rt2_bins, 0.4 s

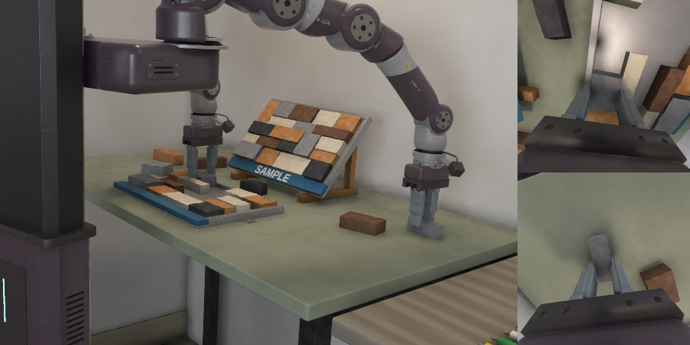R 493 -490 30, -1 0 -100, -94 33 1, 28. L 444 96 45, -1 0 -100, -96 27 1, 48. Base. Camera -817 -956 413, 80 55 -22, 58 -82 5

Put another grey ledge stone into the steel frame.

0 128 128 128 128 128 128 208 128 128 128 128 128 128 83 128 128 128
